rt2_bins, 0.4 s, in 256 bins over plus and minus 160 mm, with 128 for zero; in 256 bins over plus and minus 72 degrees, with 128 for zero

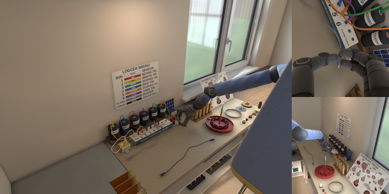R 809 -173 98, 54 25 -80, 82 -37 44, 3, tips 0 -16 159, 15 8 160, -15 11 161. Base. Camera -91 650 937, 76 -45 -46, -52 -85 -3

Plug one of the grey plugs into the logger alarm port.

0 139 143 148 170 110 108 255 128 130 128 128 128 128 128 127 128 128 128 128
